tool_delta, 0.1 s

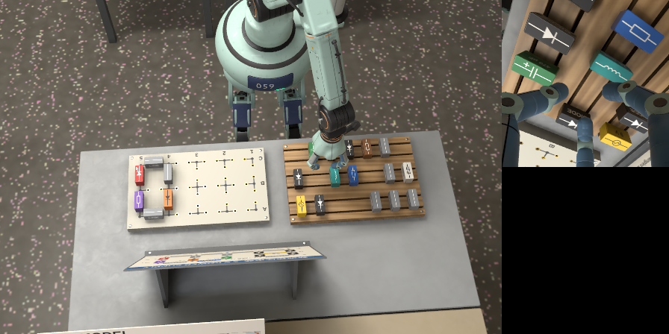R 201 1596 856, -1 100 1, 7 1 -100, 40, tips 0 -28 147, 24 14 146, -24 14 146. Base. Camera 2478, -1 89 46, 100 1 0

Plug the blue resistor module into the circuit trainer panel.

R552505503500501500500t500500500i500500500m500500500 B500500500
